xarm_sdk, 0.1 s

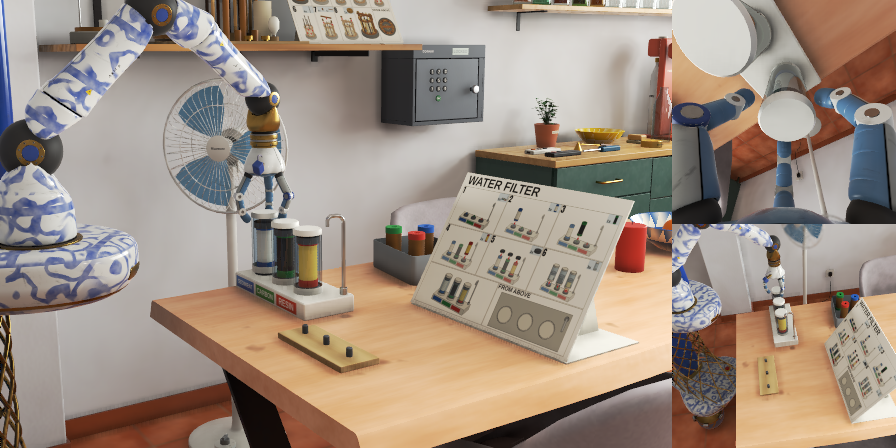R 449 302 169, 1 -1 -100, -85 52 -1, 70, tips 0 -42 147, 37 22 147, -37 22 147. Base. Camera 671 -1497 519, -4 98 -20, 100 4 0
arm.set_servo_cartesian([448.8, 302.3, 168.5, -179.5, 0.0, -121.5])
arm.set_gripper_position(416)
arm.move_thumb(0.0, -42.1, 146.7)
arm.move_index(37.2, 21.8, 146.9)
arm.move_middle(-37.2, 21.7, 147.0)
base.move(0.0, 0.0, 0.0)

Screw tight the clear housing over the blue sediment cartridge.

arm.set_servo_cartesian([447.8, 302.4, 169.3, -179.5, 0.0, -93.0])
arm.set_gripper_position(415)
arm.move_index(37.1, 21.8, 147.0)
arm.move_middle(-37.1, 21.6, 147.0)
